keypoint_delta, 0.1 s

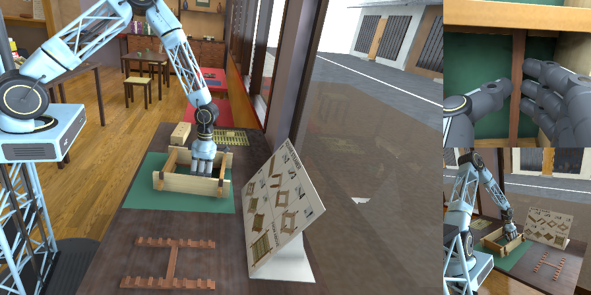R -30 620 944, -1 100 -7, -8 -7 -99, 8, tips 0 -17 175, 30 14 177, 0 14 178, -30 14 178. Camera 663, 4 45 89, 100 -9 0

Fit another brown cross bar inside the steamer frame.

R501502498497499497499501512t500501500i500499500m500499500r500499500
